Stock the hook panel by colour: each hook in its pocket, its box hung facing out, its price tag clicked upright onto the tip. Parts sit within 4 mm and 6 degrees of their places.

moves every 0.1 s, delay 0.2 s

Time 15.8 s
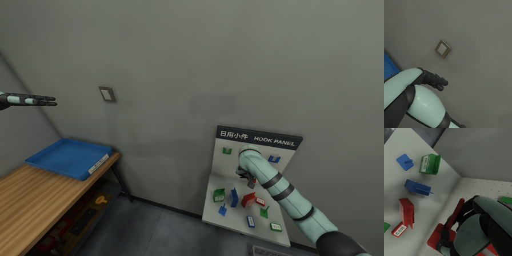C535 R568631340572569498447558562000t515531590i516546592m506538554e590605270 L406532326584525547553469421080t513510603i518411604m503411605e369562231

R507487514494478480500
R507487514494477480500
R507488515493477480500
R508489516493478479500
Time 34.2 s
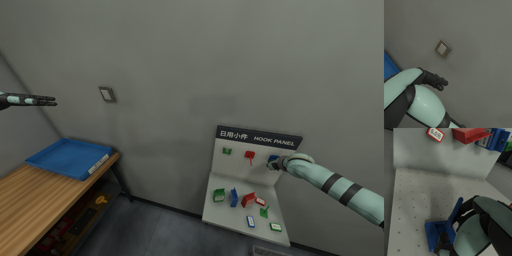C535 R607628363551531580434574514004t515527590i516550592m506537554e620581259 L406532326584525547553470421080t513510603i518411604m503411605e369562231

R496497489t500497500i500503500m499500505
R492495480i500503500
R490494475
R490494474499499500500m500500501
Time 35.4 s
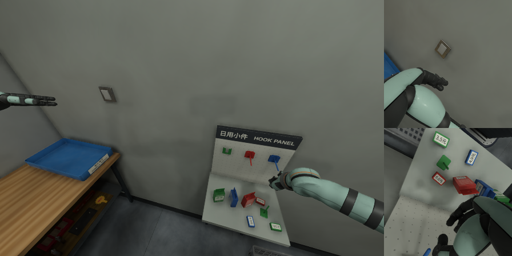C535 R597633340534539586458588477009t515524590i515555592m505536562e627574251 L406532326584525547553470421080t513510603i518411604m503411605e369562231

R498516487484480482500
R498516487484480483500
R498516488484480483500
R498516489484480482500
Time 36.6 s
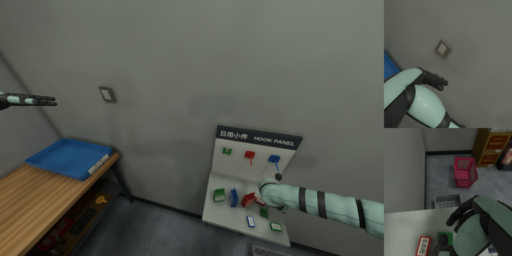C535 R594658325511580559571535439009t515524590i515555592m505536562e612578271 L406532326584525547553470421080t513510603i518411604m503411605e369562231

R500512496488484485500
R500508498491487489500
R500504499495493494500
hold
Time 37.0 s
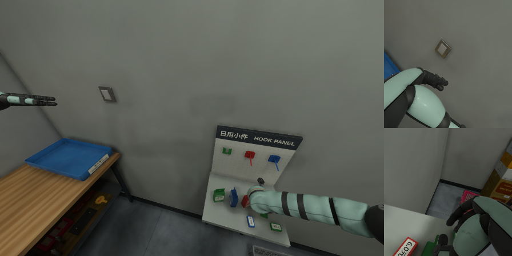C535 R593664323517588545590504457009t515524590i515555592m505536562e606581275 L406532326584525547553469421080t513510603i518411604m503411605e369562231

hold
hold
R501510500
R502522502
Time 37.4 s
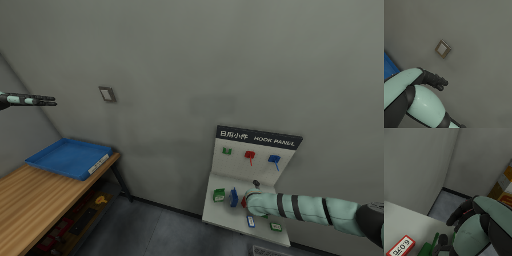C535 R593665323518588543592500461009t515524590i515555592m505536562e605582276 L406532326584525547553469421080t513510603i518411604m503411605e369562231

R502528503
R502529503t500502501i500497500
R502524502t500502500i500498499
R502517501t500504499i500496498m500500498
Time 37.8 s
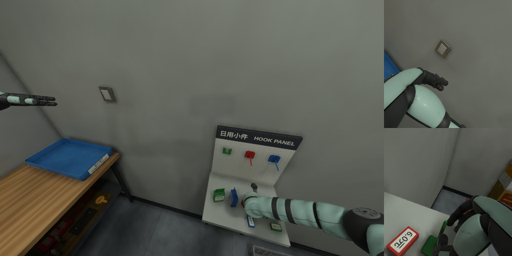C535 R594677325519588543592500460009t515524590i515555592m505536562e599590275 L406532326584525547553469421080t513510603i518411604m503411605e369562231

R502513500t500499500i500499500m500500501
R502510500t500501499i500498499m500501500
R501505500t500503499i501496499m500500498
Rt500499500i500500501m500500501
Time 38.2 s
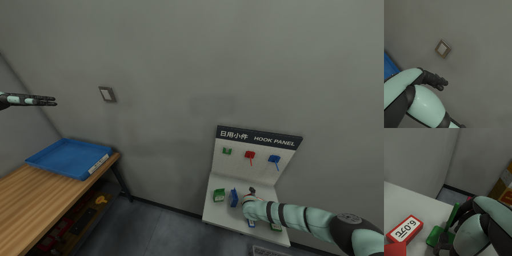C535 R594684325518588543592500461006t515526590i515552591m505536562e595595275 L406532326584525547553470421080t513510603i518411604m503411605e369562231

Rt500501500i500498500m500499500
Rt499499501i499502501m500500502
Rt500500501
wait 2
R501500500
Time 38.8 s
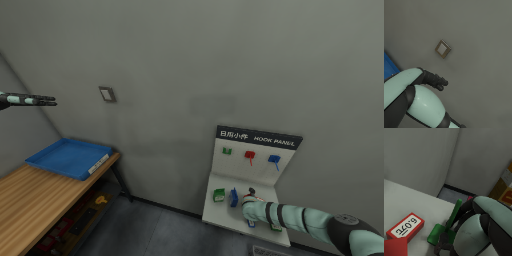C535 R594684325518588543592500461005t515527590i515552591m505536562e595595275 L406532326584525547553470421080t513510603i518411604m503411605e369562231

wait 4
R500499499t500503500i500497500
Rt500505500i501495500
hold
Rt500504500i501495500
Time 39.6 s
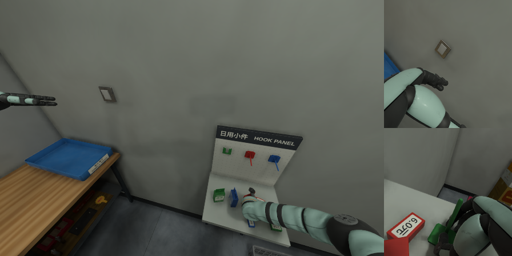C535 R594685326518588543592500461003t515528591i515551592m505536562e595595275 L406532326584525547553470421080t513510603i518411604m503411605e369562231

R501499499t500503500i500495500
Rt500498500i500499500
Rt500501498i500498498m500500499
Rt501502497i501498497m500500497
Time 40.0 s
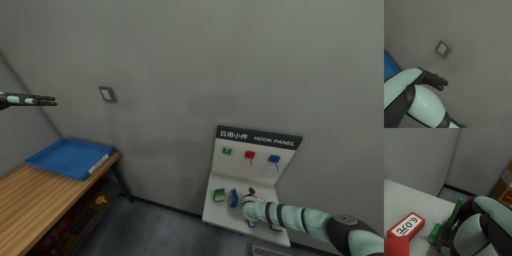C535 R594685326518588543592500461000t515531591i515546592m505536562e595595275 L406532326584525547553469421080t513510603i518411604m503411605e369562231

Rt501505498i501496498
Rm500500497
Rt500503499m500500497
hold
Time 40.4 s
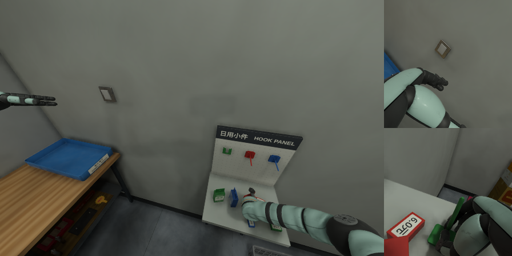C535 R594685326518588543592500461000t515531590i516546591m505537559e595596275 L406532326584525547553469421080t513510603i518411604m503411605e369562231

Rm500500497
R501497499
R501488499
R501478499t500504499m500501498
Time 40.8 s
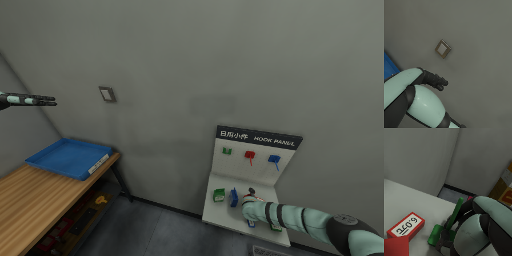C535 R594684326518588543592500461000t515531590i516546591m505537556e595595275 L406532326584525547553469421080t513510603i518411604m503411605e369562231

R500472500
R499470500500501501500
R495464502502506505500
R491460504503511510500
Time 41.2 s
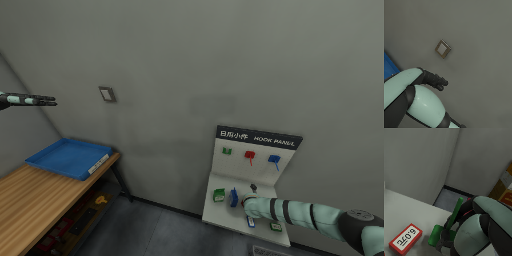C535 R594673326518588543592501460000t514532590i516546592m505538554e601588275 L406532326584525547553469421080t513510603i518411604m503411605e369562231

R486461507504516516500
R482465509505520519500
R480469510506521520500
R480473511506521521500
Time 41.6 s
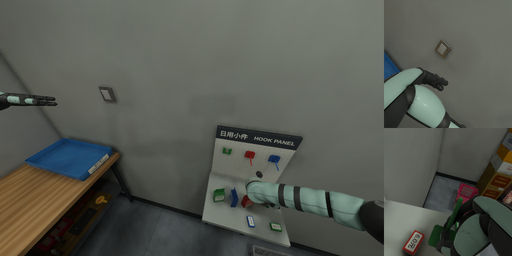C535 R587657329509588546578522441000t514532590i516546592m505538554e607578276 L406532326584525547553469421080t513510603i518411604m503411605e369562231

R480475511506522521500
R481477511506522521500
R482478512506521521500
R482480512506521521500
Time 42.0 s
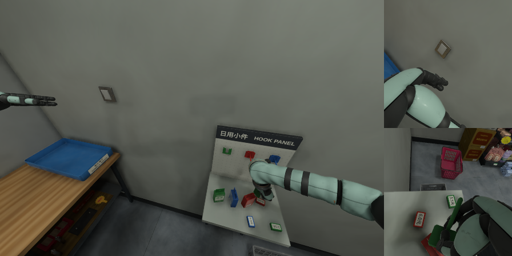C535 R578646334498585553544548424000t514532590i516546592m505538554e609573276 L406532326584525547553469421080t513510603i518411604m503411605e369562231

R482481512506521521500
R483481512506521521500
R483482513507521521500
R483483513507520520500
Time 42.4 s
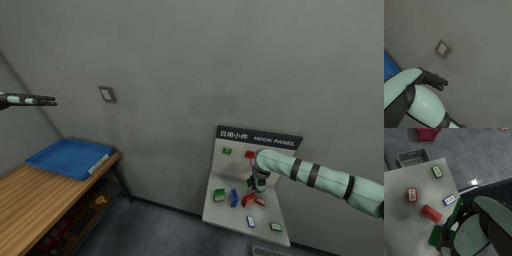C535 R569638340491578562500562422000t514532590i516546592m505538554e611572274 L406532326584525547553469421080t513510603i518411604m503411605e369562231

R483483514506520520500
R483484514506521521500
R484484515507521521500
R485485515507521520500
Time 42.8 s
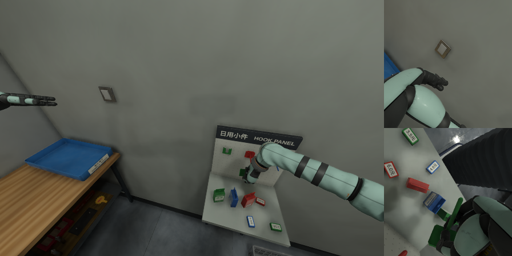C535 R561630347490569572457562435000t514532590i516546592m505538554e612575272 L406532326584525547553469421080t513510603i518411604m503411605e369562231

R485486516507521520500
R485486516507520521500
R485487517507520521500
R487487519507521520500
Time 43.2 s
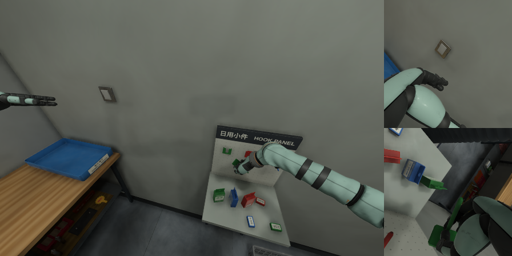C535 R554624355495559581422548460000t514532590i516546592m505538554e612580270 L406532326584525547553469421080t513510603i518411604m503411605e369562231

R488488520507521520500
R489489521507521520500
R491489522507521520500
R493491523507521520500t502503499
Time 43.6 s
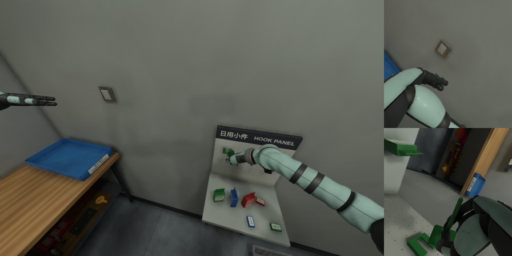C535 R549619365506551586403523493000t514532590i516546592m505538554e608587270 L406532326584525547553469421080t513510603i518411604m503411605e369562231

R497494523506518518500
R500496520505514513500
R501498511503508507500
hold
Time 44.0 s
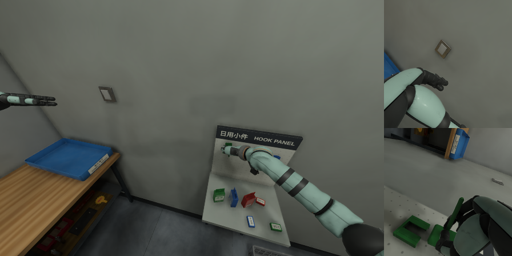C535 R547616375515548587402498518000t515531591i516546592m505538554e601596270 L406532326584525547553469421080t513510603i518411604m503411605e369562231

hold
R501499498
hold
hold
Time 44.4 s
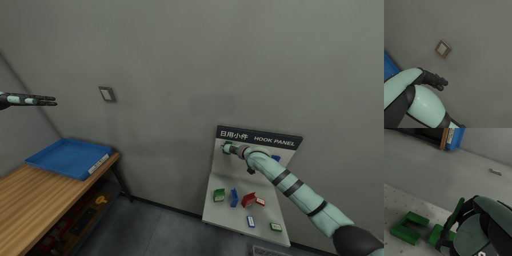C535 R548616376517547587403494522000t516531591i516546592m505538554e597599270 L406532326584526547553470421080t513510603i518411604m503411605e369562231

R501501502502498498500
R503504504503497496500
R504504503
R502504501500499499500
R501505500
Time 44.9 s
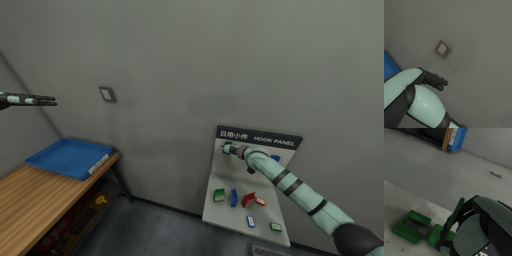C535 R548618378516544588402497520000t516531591i516546592m505538554e598597271 L406532326584525547553469421080t513510603i518411604m503411605e369562231

R501505499
R500503499
R500500499
hold
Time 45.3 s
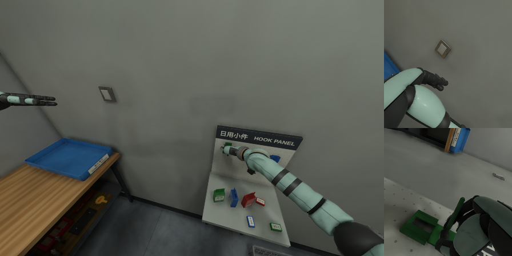C535 R548620378516544588402497519000t516531591i516546592m505538554e597597272 L406532326584525547553470421080t513510603i518411604m503411605e369562231

hold
hold
hold
hold
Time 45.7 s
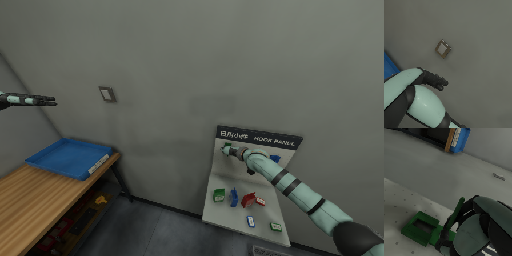C535 R548620378516544588402497519000t516531591i516546592m505538554e597597272 L406532326584525547553469421080t513510603i518411604m503411605e369562231

R501498498
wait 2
R501501499
R501504499
R501508499
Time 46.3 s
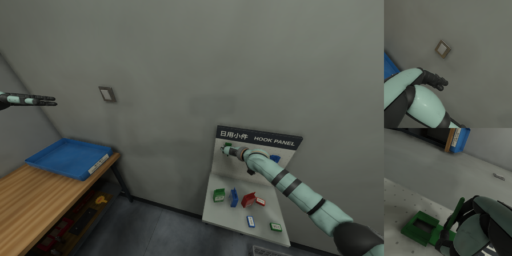C535 R548620378516544588402497519000t516531591i516546592m505538554e598597271 L406532326584525547553469421080t513510603i518411604m503411605e369562231

R501511499
R501511498
R501510498
R501507499
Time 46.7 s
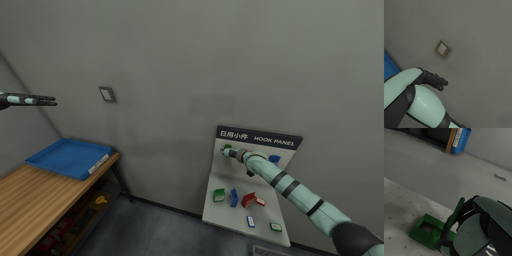C535 R548625378516544588402497519000t516531591i516546592m505538554e597598271 L406532326584525547553469421080t513510603i518411604m503411605e369562231

R500503499
R500501499
hold
hold
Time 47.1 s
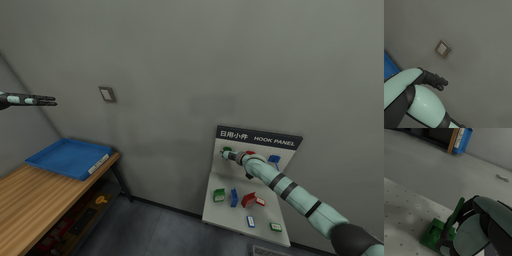C535 R548628378516544588402497519000t516531591i516546592m505538554e596599271 L406532326584525547553469421080t513510603i518411604m503411605e369562231

Rt499503498i500496498
Rt499502499i500497499
Rt500501500i500499500
Rt501500500i501501500
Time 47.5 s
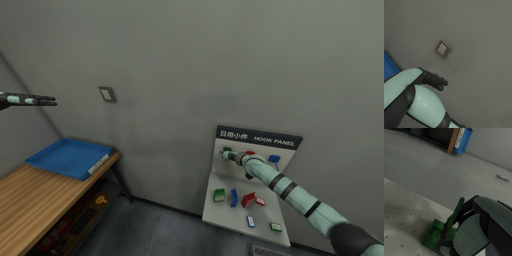C535 R548628378516544588402497519000t515531590i516546592m505538554e596599271 L406532326584525547553469421080t513510603i518411604m503411605e369562231

Rt501499500i500502500
R501498499t500498500i500502500
Rt500497500i500503500
Rt500496500i500504500
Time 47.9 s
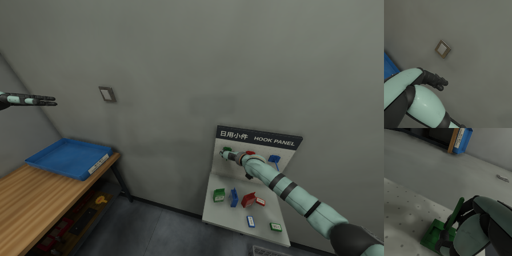C535 R548628378516544588402497519000t516530591i516548592m505538554e596599271 L406532326584525547553469421080t513510603i518411604m503411605e369562231

Rt500497500i500504500m500499502
Ri499503500m500499505
Rt499499500m500499506
R500498497t499499500i499502500m500500505
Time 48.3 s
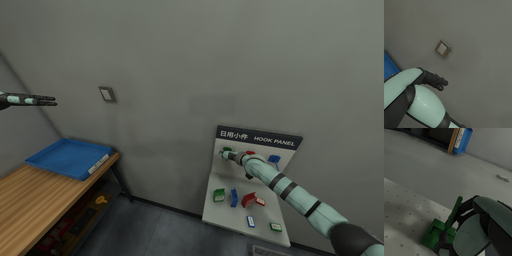C535 R548628378516544588402497519005t516527591i516552592m505537556e596598271 L406532326584525547553469421080t513510603i518411604m503411605e369562231

R498497490t499498500i499503500m500500504
R496495482
R496493477
R495492475t500499500e500519479
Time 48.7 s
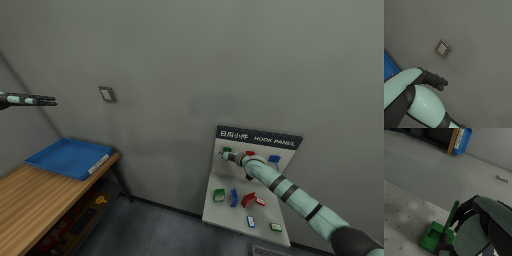C535 R548628375516545588402497519007t515525591i515554592m505536561e596600270 L406532326584525547553469421080t513510603i518411604m503411605e369562231

R495492475
R494491475
R494489473
R493487470
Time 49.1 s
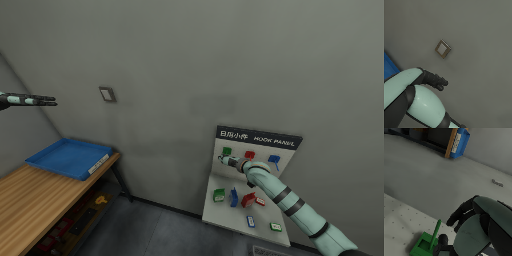C535 R545625365516544588402497519009t515524591i514555592m505536562e597608261 L406532326584525547553470421080t513510603i518411604m503411605e369562231

R492485465
R492484463
R493486468
R495489477e496510486
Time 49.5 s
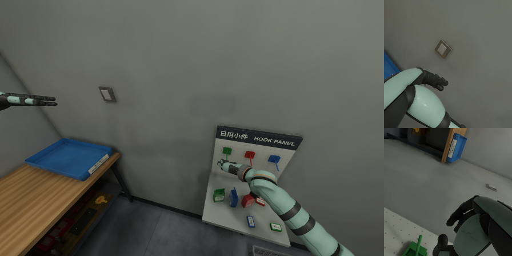C535 R541618349516544588402497519009t515524591i514555592m505536562e598615250 L406532326584525547553469421080t513510603i518411604m503411605e369562231

R497494488e496507492
R499498496e499502498
Re501500500
hold
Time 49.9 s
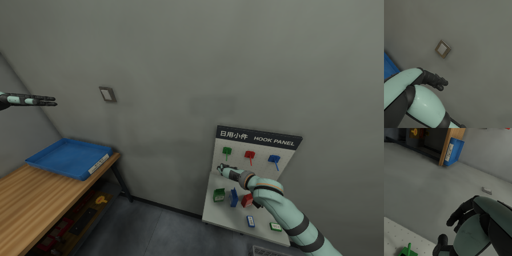C535 R539615343516544588402497519009t515524591i514555592m505536562e597617246 L406532326584525547553470421080t513510603i518411604m503411605e369562231

hold
hold
R501505499498499500500
R500513498494497500500
R499524496489494500500
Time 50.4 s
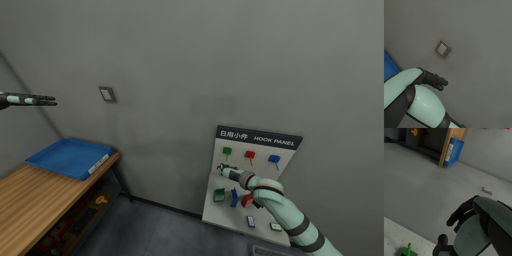C535 R539616343516545588402497519009t515524591i514555592m505536562e598617246 L406532326584525547553470421080t513510603i518411604m503411605e369562231

R499534496484491500500
R500541496481489500500
R500544496479489500500e510481519
R500543496479489500500e502484521
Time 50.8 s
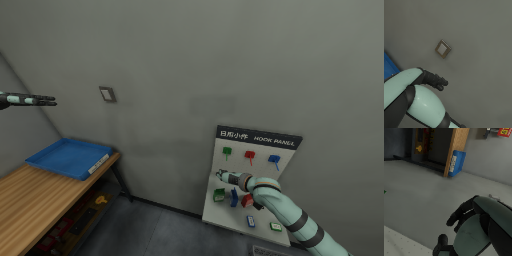C535 R538627341509558581401500511009t515524591i514555592m505536562e602613249 L406532326584525547553470421080t513510603i518411604m503411605e369562231

R500539497480489500500e496487522
R500531498483491500500
R499522499487493500500
R500511500493496500500
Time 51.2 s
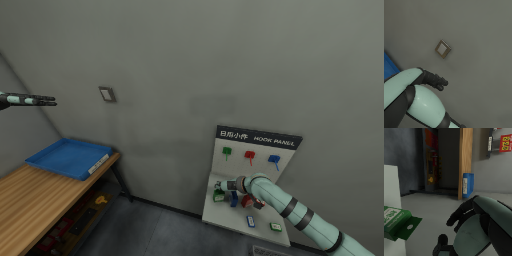C535 R537649339496582558400501492009t515524591i514555592m505536562e602605259 L406532326584525547553470421080t513510603i518411604m503411605e369562231

hold
hold
hold
hold
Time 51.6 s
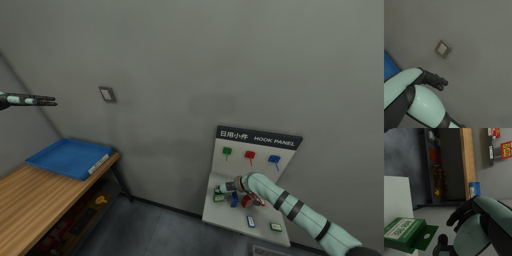C535 R537654339493586550401500487009t515524591i514555592m505536562e601605262 L406532326584525547553469421080t513510603i518411604m503411605e369562231

Rt500497503i500503504m500500504
Rt500488510i498514511m499502516
Rt500478514i500526513m498519536
Rt499471510i502527508m498546539
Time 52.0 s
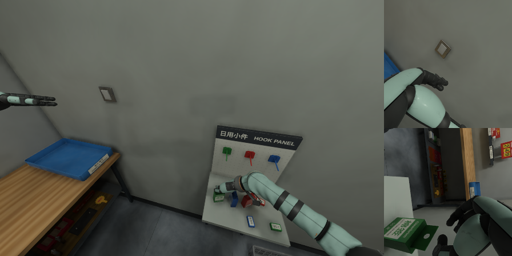C535 R537654339494586550401500487014t515521594i514559597m505536567e601605262 L406532326584525547553469421080t513510603i518411604m503411605e369562231

Rt499476504i502519502m499546528
Rt498485499i504510499m500534509
Rm500519500
hold
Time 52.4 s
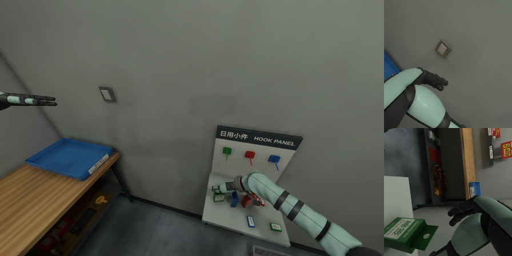C535 R537654339494586550401500487079t514492604i515587605m503580606e601605262 L406532326584525547553470421080t513510603i518411604m503411605e369562231

hold
hold
hold
R501509500t500507501i500495501m500496500
R501519502i500495501m500495500
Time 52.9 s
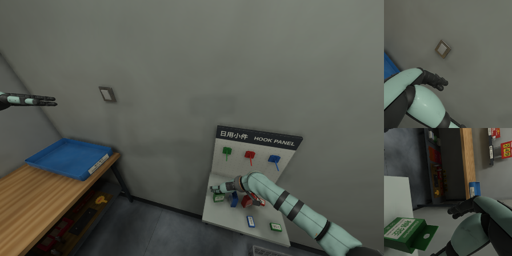C535 R537654339494586550401500487081t513490603i518588605m503590605e601605262 L406532326584525547553469421080t513510603i518411604m503411605e369562231

R501524504i500496500
R501525504t500505500i500497499m500494500
R500520502t500505500i500495498m500489500
R500514501t500506500
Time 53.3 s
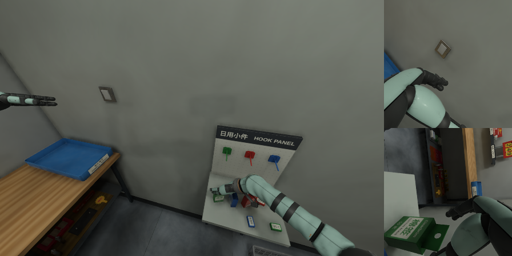C535 R537663341493586550401500487073t513497604i517580607m503585605e595608262 L406532326584525547553470421080t513510603i518411604m503411605e369562231

R501511500t500506500i500500499m500495500
R501509500t500502500i501500500
R501505500t500506501i500496501m500498500
Rt500502500i500497500m500498500
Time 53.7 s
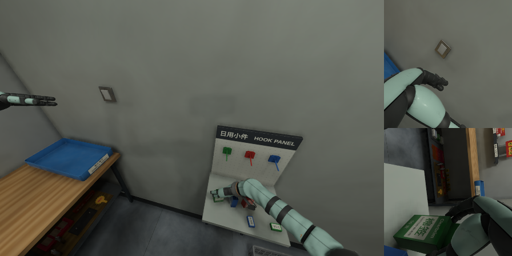C535 R537669341493586550401500487061t513502604i517575605m503575605e593610262 L406532326584525547553469421080t513510603i518411604m503411605e369562231

R500499499t500504500i500499500m500499500
Rt500507500i500498500m500498500
Rt500501500m500497500
Rt500504500i500496500m500495500
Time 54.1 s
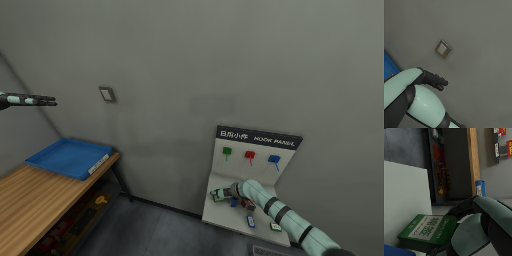C535 R537671342494586550401500487055t513507605i518574606m503574605e592611262 L406532326584525547553469421080t513510603i518411604m503411605e369562231

Rt500498500i500501500m500495500
Rt500501500i500501500m500500499
Rt500503500i500500499m500501500
Rt500505500i500499500
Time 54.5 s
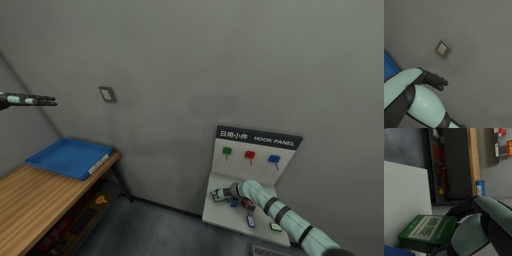C535 R537671342494586550401500487052t513507605i518572606m503571606e592611262 L406532326584525547553470421080t513510603i518411604m503411605e369562231

Rt500504500m500499500
Ri500498500m500497500
hold
R501497499
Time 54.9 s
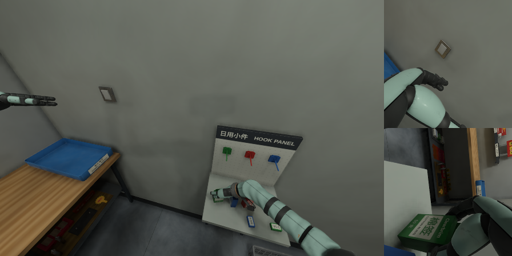C535 R537671342494586550401500487051t513509605i518573605m503573605e592611262 L406532326584525547553469421080t513510603i518411604m503411605e369562231

R501488499m500498500
R501478500
R502470502500502500500
R503463505500505500500
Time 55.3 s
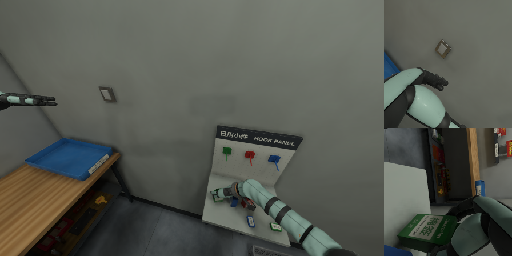C535 R537667342494586550401500487051t513509605i518572605m503572605e594609262 L406532326584525547553469421080t513510603i518411604m503411605e369562231

R505458511500510500500
R508455517500514500500
R509456520500517501500
R509461522500517501500
